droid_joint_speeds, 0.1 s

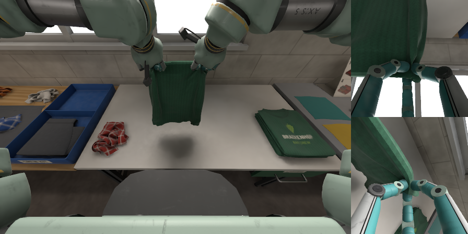R joints 120 31 -94 117 -139 103 -66, 546 -100 1262, 70 1 -71, 37 -85 36, 4, tips 0 -10 146, 7 5 146, -11 1 147. L joints 123 27 -97 116 105 -101 62, 546 81 1262, 71 0 -71, -36 86 -36, 5, tips 0 10 145, 11 -2 143, -5 -9 144. Torso joints 434. Base. Head 0 49. Camera 105 0 1467, 66 0 -75, 0 -100 0

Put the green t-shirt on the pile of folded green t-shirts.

[0.00, 0.00, 0.00, 0.00, 0.00, 0.00, 0.00, 0.69, 0.000, 0.000, 0.000, 0.000, 0.000, 0.000, 0.000, 0.000, 0.000, 0.00, 0.00, 0.00, 0.00, 0.00, 0.00, 0.00, 0.77, 0.000, 0.000, 0.000, 0.000, 0.000, 0.000, 0.000, 0.000, 0.000, 0.000, 0.000, 0.000, 0.00, 0.00, 0.00]
